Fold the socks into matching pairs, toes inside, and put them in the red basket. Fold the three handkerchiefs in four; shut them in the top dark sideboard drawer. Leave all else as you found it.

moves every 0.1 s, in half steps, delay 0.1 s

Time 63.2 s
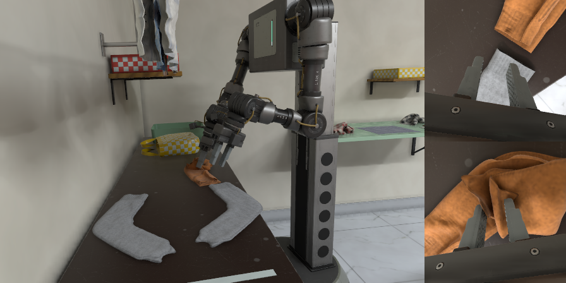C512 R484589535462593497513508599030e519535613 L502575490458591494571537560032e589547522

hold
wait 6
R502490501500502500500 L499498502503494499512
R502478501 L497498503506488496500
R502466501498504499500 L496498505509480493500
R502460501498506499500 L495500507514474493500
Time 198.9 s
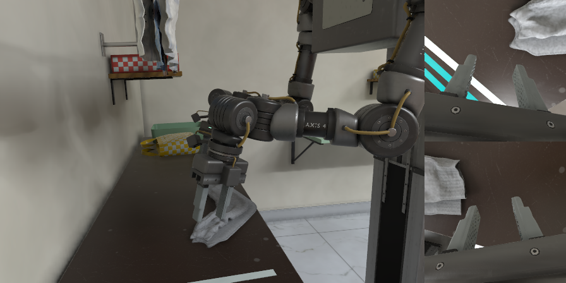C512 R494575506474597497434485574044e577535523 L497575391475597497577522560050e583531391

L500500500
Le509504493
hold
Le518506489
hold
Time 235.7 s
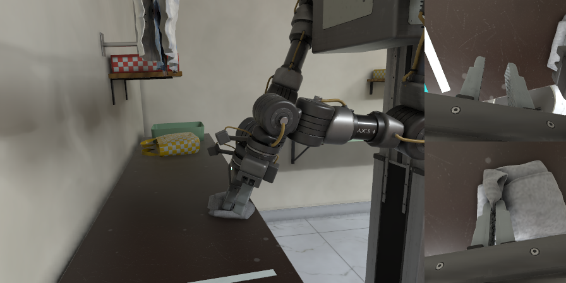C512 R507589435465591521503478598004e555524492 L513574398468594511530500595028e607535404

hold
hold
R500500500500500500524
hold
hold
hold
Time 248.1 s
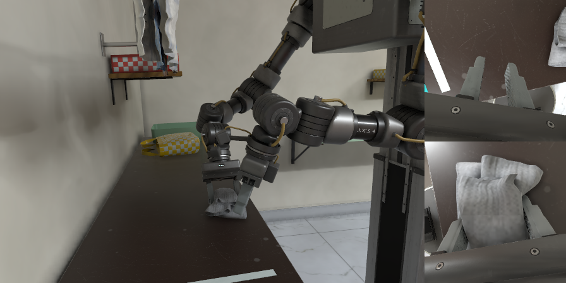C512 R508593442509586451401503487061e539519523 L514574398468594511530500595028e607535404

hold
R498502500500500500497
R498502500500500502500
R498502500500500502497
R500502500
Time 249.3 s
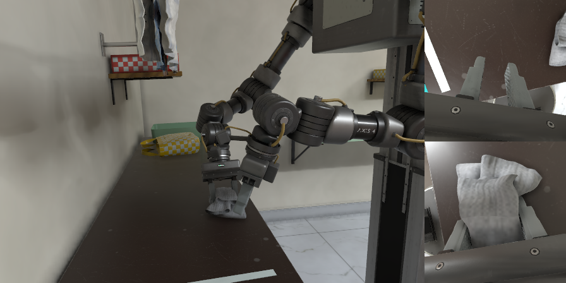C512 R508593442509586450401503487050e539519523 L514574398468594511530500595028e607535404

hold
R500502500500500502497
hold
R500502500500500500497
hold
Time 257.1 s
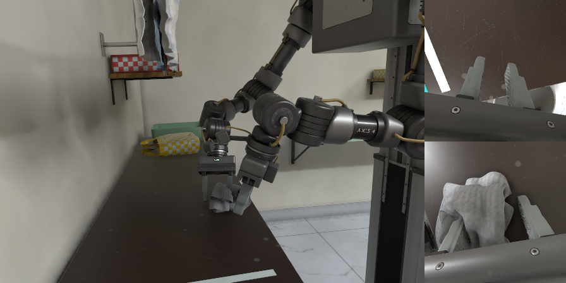C512 R502591450498587450400500505059e543521532 L513574398468594511530500595028e607535404

R502502500500498500540
R502500500500498500536
hold
R500502500
R500502500
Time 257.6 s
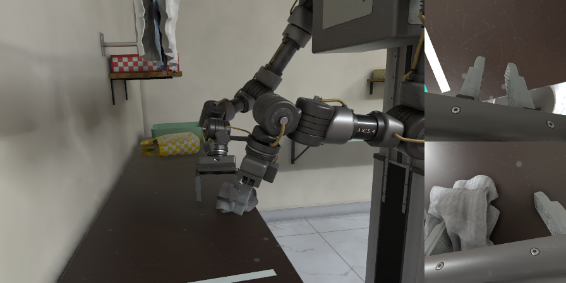C512 R502591450498587450400500504106e543521532 L513574398468594511530500595028e607535404

hold
hold
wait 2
R500490502
R501478504
R501466508
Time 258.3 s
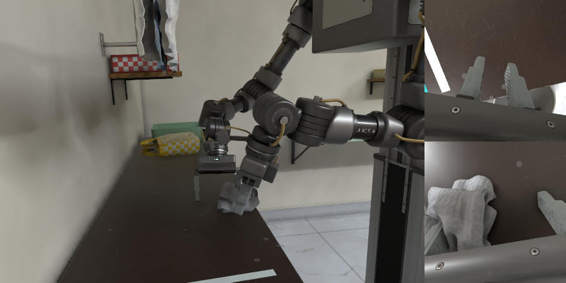C512 R502589451498587450400500504108e542521533 L513574398468594511530500595028e607535404

R500458512
R499458516
R500464522
R501470529
R500472536
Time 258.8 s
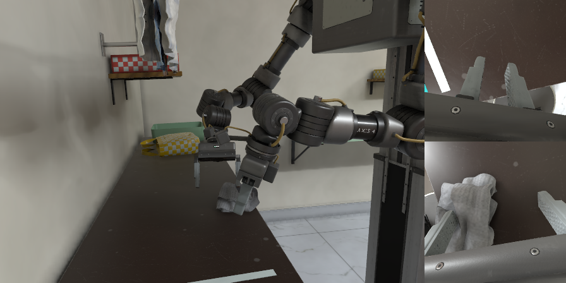C512 R502580455498587450400500504108e542519538 L513574398468594511530500595028e607535404

R499476544
R498482550
R499488544
R498492534
R499496520500500500500
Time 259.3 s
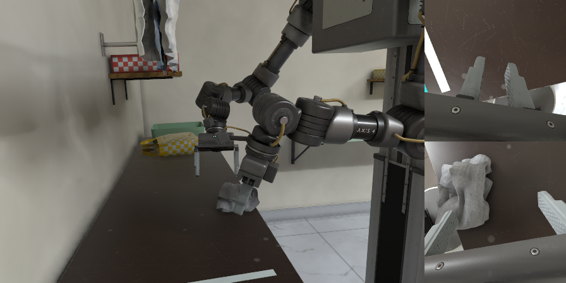C512 R502576466498587450400500504108e542516547 L513574398468594511530500595028e607535404

hold
hold
hold
R506504499498500500493
R510510500496500501500
R516516501496500501500
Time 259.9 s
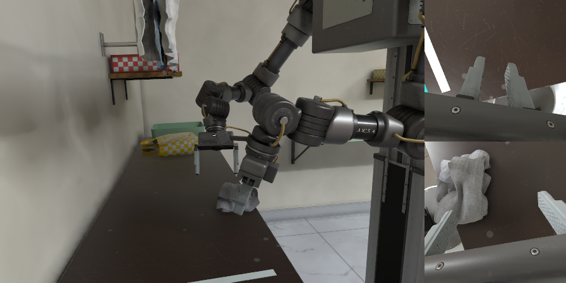C512 R502576467498586449400500504104e544517549 L513574398468594511530500595028e607535404

R516520499496500501493
R517524497
R515526496498500500493
R513522496
R509516497500500500493
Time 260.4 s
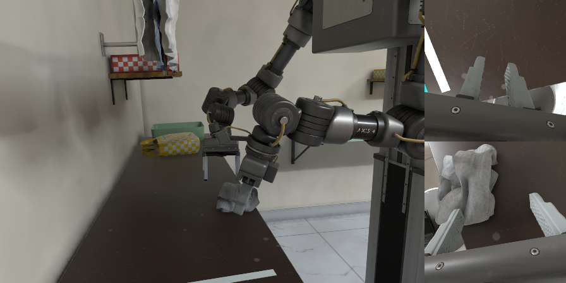C512 R506581467498585447400500504087e548519549 L513574398468594511530500595028e607535404

R504508499
R500502500500500500493
R500500500
R500500500500500500493
R500500500
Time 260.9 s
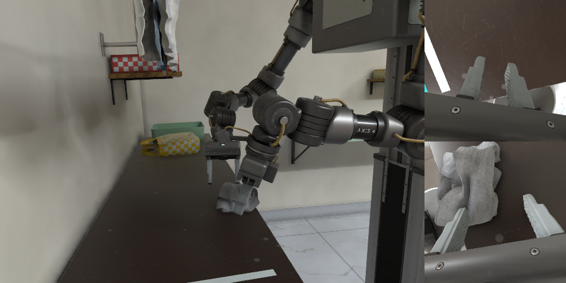C512 R507583466498585447400500504067e549520549 L513574398468594511530500595028e607535404

R500500500500500500493
hold
R500500500500500500493
hold
R500500500500500500493
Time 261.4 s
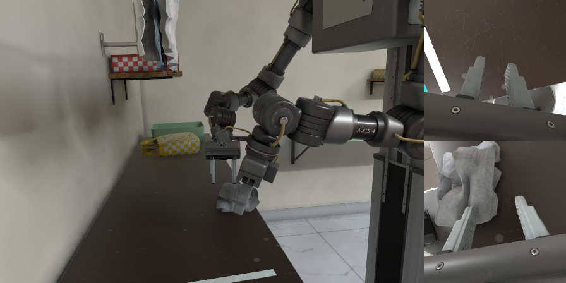C512 R507583466498585447400500504052e549520549 L513574398468594511530500595028e607535404

hold
R500500500500500500493
hold
R500502500500500500493
R500506500
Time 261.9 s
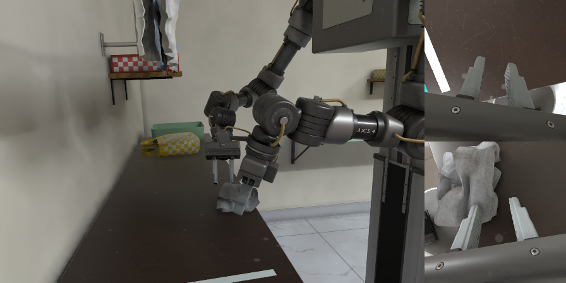C512 R507584466498585447400500504032e549520549 L513574398468594511530500595028e607535404

R502512498500500500493
R502518498
R502522498500500500493
R502522498
R504520499500500500493
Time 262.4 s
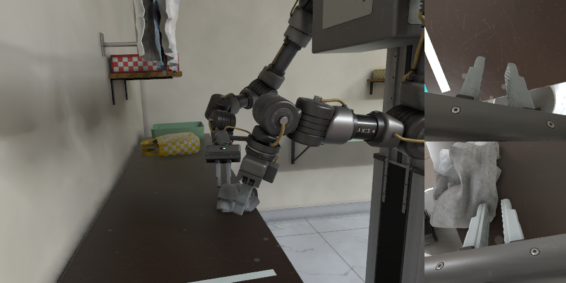C512 R507587466498585447400500504017e550521548 L513574398468594511530500595028e607535404

R502516498
R500510498500502500497
hold
R500500500500500500497
hold
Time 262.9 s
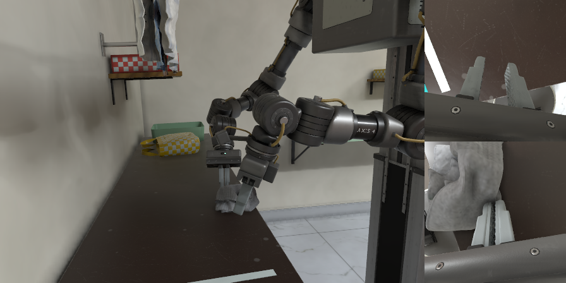C512 R507590466498585447400500505002e551521547 L513574398468594511530500595028e607535404

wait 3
R500500500500500500504
hold
hold
L491496505497502504500
L469488515494508509500
L441476529491518517500
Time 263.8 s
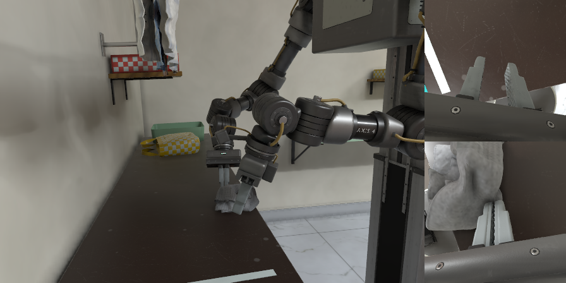C512 R507590466498585447400500504002e550521547 L512573399466594510531501595028e607535403

L413464549490528527500
R500500500 L397452574486538534500e442494468
L392444602488548539500e431492452
L403442624490556539500e422486447
L424450642494564538500e415478450
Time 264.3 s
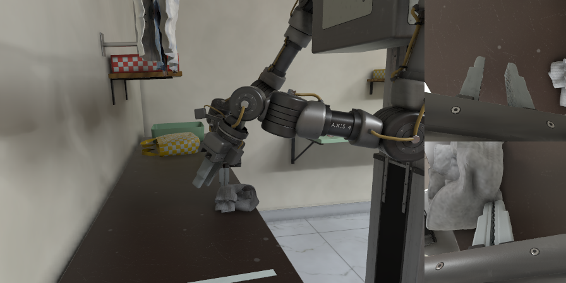C512 R507590466498585447400500504002e550521547 L488561419445582516558524578028e591534393

L457466651495572532500e412472445
L497494641497578518500e412466443
L538522616497578504500e412458441
L569548574494572487500e417452440
L589564525490564474500e424448441
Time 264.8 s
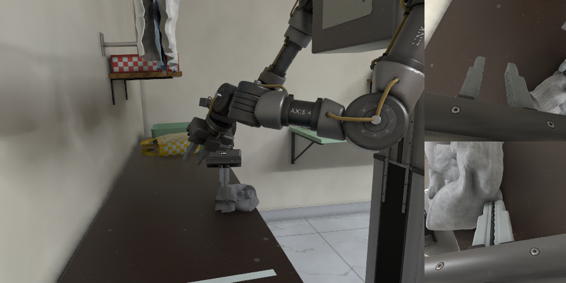C512 R507590466498585447400500504002e551521547 L488562449455577545589535530028e570525379

L596568481485554465500e430448444
L598564447482542461500e439448450
L587554429480532460500e450452457
L568538428481522465500e460460469
L550524439484514473500e469470479
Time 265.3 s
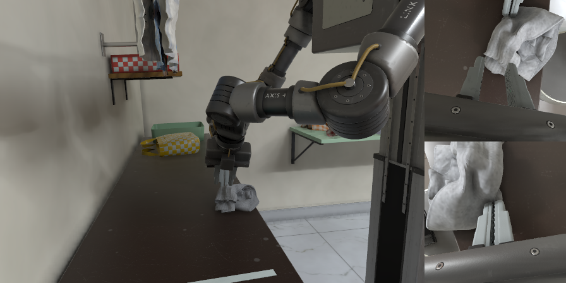C512 R507590466498585447400500504002e550521547 L509576438494591542600508495028e557513367

L531514458489506482500e482482487
hold
L505500495
L502498500
hold
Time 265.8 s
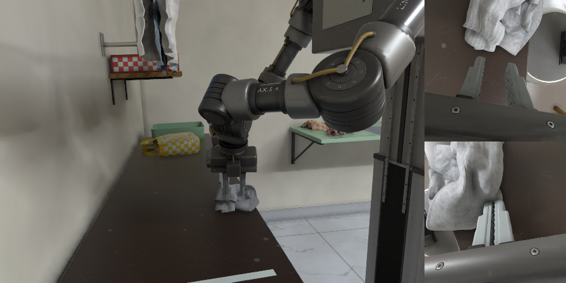C512 R507590466498585447400500504002e550521547 L513577433503593537600500493028e554511365

hold
L499510516500502500516e490494511
L497520532e483490519
L495526544
L494524539
L496514526
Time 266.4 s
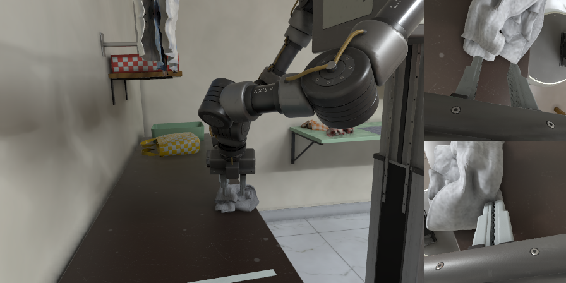C512 R507590466498585447400500504002e550521547 L513581439503593537600500492044e552510371

hold
L500500500
hold
hold
hold
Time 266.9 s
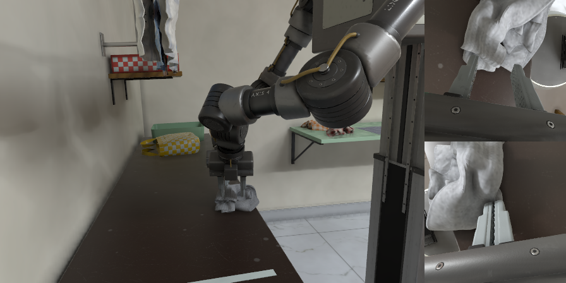C512 R508590466498585447400500504002e550521547 L512582441503593537600500492044e552510372

hold
R500506498
R500510498
hold
R500504500
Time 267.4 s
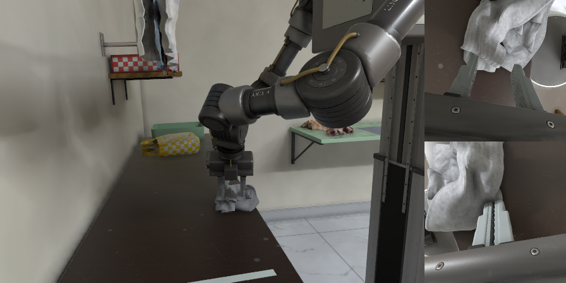C512 R508591465498585447400500504002e551521547 L512582441503593537600500492044e552510372

hold
hold
hold
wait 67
L500502502
L498506502
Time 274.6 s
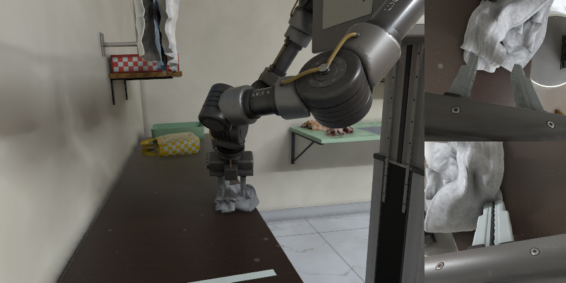C512 R508592465498585447400500504002e551522547 L512582441503593537600500492044e552510372

L495512503
L493516503
L495518503
L497518504
L499518504
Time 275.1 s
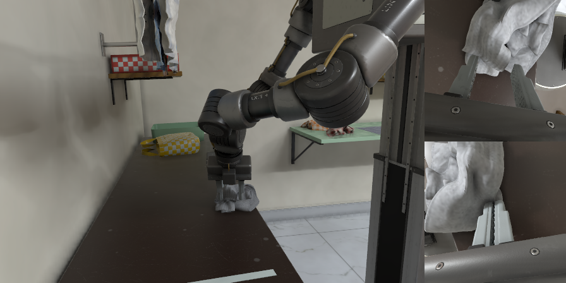C512 R508592465498585447400500504002e551522547 L511586442503593537600500492044e551511374

L497516506
L499514504
L499510504
hold
hold
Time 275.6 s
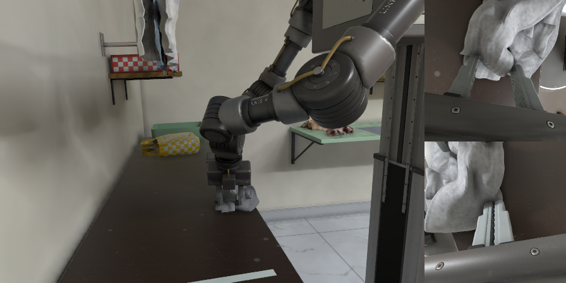C512 R508592465498585447400500504002e551522547 L511589443503593537600500492044e551511376

hold
L500500500500500500497
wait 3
L500500500500500500497
hold
L500500500500500500497
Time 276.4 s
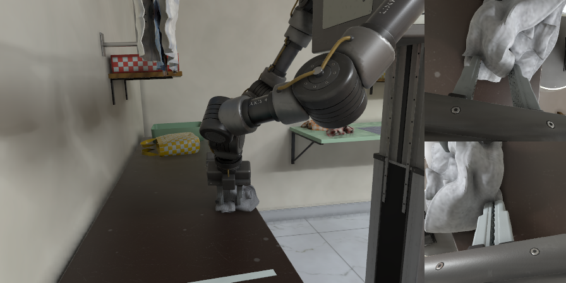C512 R508592465498585447400500504002e551522547 L511589443503593537600500492038e551511376

hold
L500500500500500500497
hold
L500500500500500500497
hold
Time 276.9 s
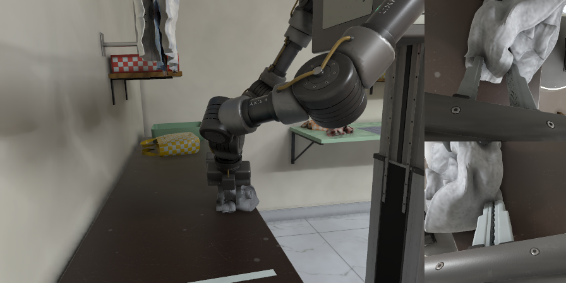C512 R508592465498585447400500504002e551522547 L511590443503593537600500492029e551511376

L500500498500500500497
hold
L500500500500500500497
hold
L500500500500500500497
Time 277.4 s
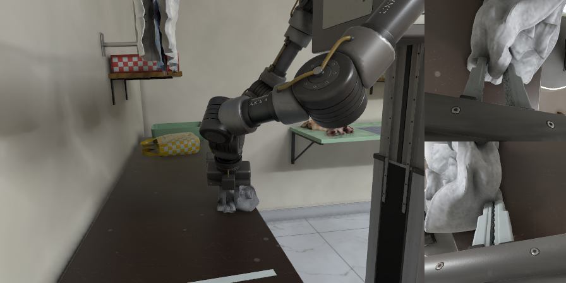C512 R508592465498585447400500504002e551522547 L511590443503593537600500492023e551511376

hold
L500500500500500500497
hold
L502498500500500500497
hold
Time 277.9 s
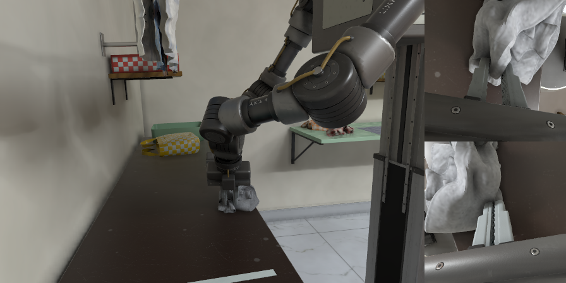C512 R508592465498585447400500504002e551522547 L511590443503593537600500492014e551511376

L500500500500500500497
hold
L500500500500500500497
hold
L500500498500500500497
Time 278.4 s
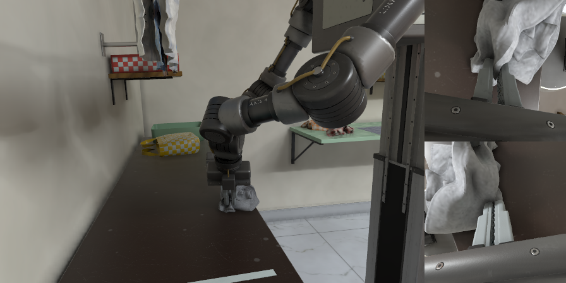C512 R508592465498585447400500504002e551522547 L511589443503593537600500492008e551511376

L500500500
hold
hold
hold
L500500500500500500507
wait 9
L502492498500500500504
L503486496
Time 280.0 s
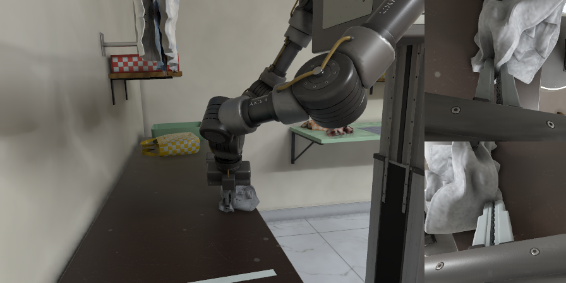C512 R508592465498585447400500504002e551522547 L511589443503593537600500492005e551511376

L503478494
L505476495
L507476493
L511482494500502498500
L517488493500506498500
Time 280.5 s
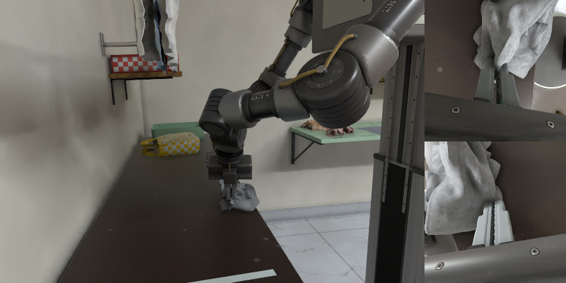C512 R508592465498585447400500504002e551522547 L512584442503593537600500492005e552511373

L521492493500510500500
L527494494500514500500
L529496495500514500500e501496484
L529500495e499494482
L527504494500506500500e501496482
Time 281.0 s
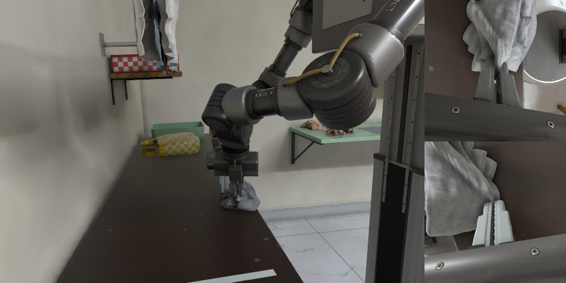C512 R508591465498585447400500504002e551522547 L517583441506593537599500484005e552511370

L525510496
L523516496500502498500
L519518495
L515516496
hold
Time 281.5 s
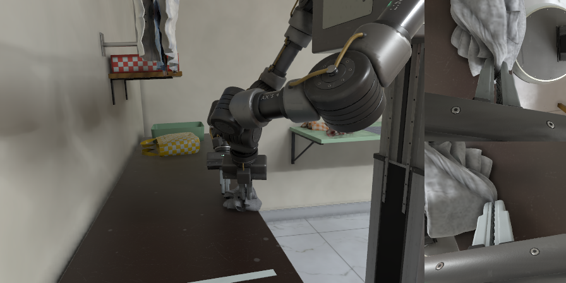C512 R508592465499584446400500503002e551522546 L522585441507593537598500482005e555512368

hold
hold
R495490507 L500498498
R494478511 L493492503
R493468517 L489484508496500499500
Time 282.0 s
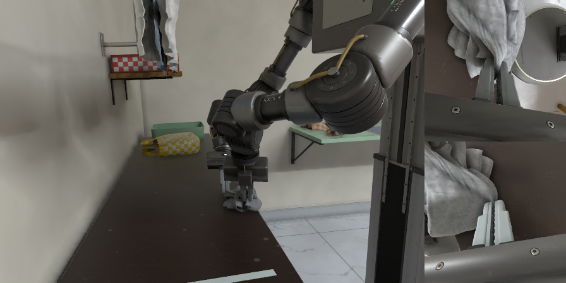C512 R508590465498585447400500504002e551521547 L522586441507592537598500482005e554512368

R492464523 L486478514496498499500
R489464533 L485472516494496501500
R487466540 L485466516494496501500e471478516
R484468546 L487464516492494501500e464470512
R484472550 L489464516492494499500e460462512
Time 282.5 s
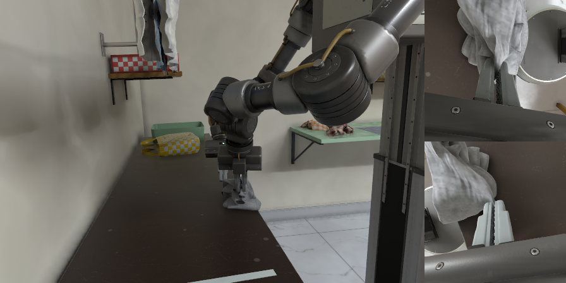C512 R506581473498585447400500504002e549518554 L518578445504594534599501486005e548507372

R483478552502504500500 L491466517492494499500e461460514
R483482554504506501500 L490468515494496499500e461458514
R485484556506510501500 L490468513494496499500e461458516
R484486558506512501500 L490470513492496499500e463458518
R484488562508516499500 L490470513492496499500e462456522
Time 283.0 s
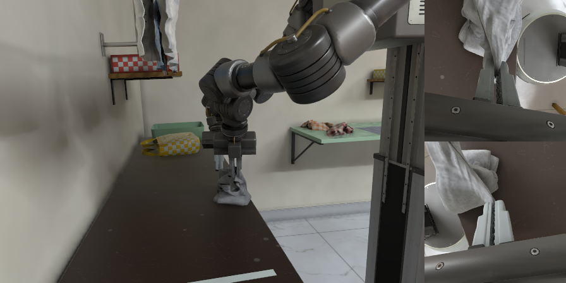C512 R503577484496585448400500508000e550514562 L515571451503595530600500491005e539498376

R486490561508516499490 L487470516492496499500e464454524
R492492549506512499500 L486472522494496501500e467456527
R495494532 L492482515e481472517
Le493488507
hold
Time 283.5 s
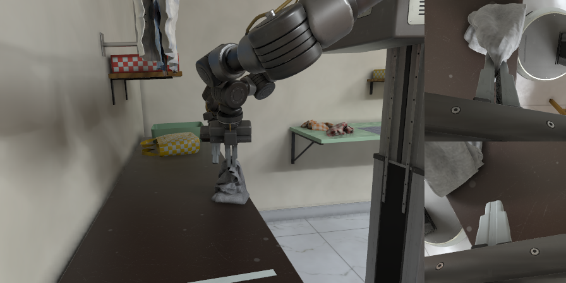C512 R501575494492587452401500517000e551511568 L513565454502597525600500493005e533490381

R500500498
hold
L500500500
hold
hold
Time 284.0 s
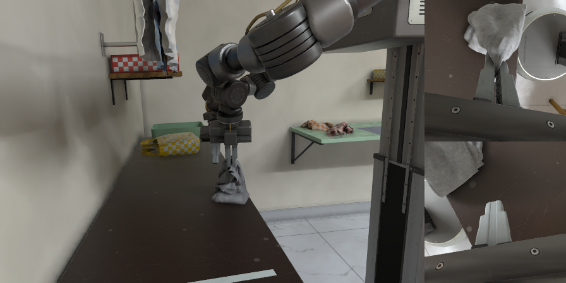C512 R501575494492587452401500517000e551511568 L513566454502597526600500493005e533490381

hold
hold
hold
hold
hold
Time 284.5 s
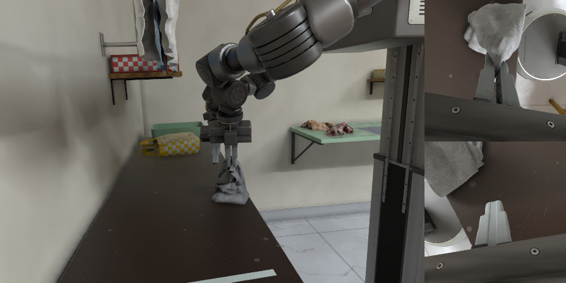C512 R501575494492587452401500517000e551511568 L513566454502597526600500493005e533490381

hold
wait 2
L502504498500498500500
L503510494
L506518491502496500500
L508524487502494500500
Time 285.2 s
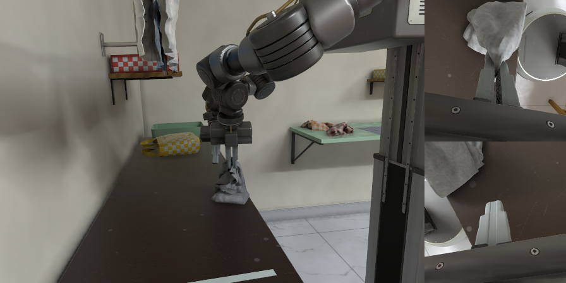C512 R501575494492587452401500517000e551511568 L513567453502597526600500494005e534491379

L508528487502492500500
L508528487502494500500
L508528487502494500500
L508528489502494500500
L508528489502494500500
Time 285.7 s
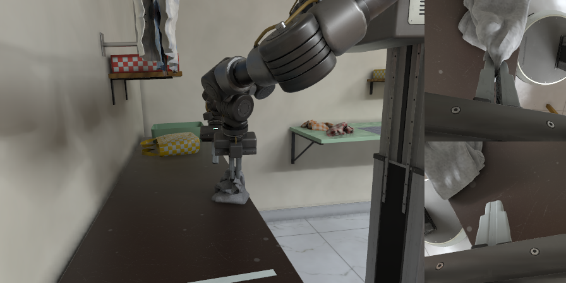C512 R501575494492587452401500517000e551511568 L515574450500596528600500500005e538496376

L508528489502494500500
L508528487504494501500
L506528489504494501500
L506528491504494501500
L506528491502494500500
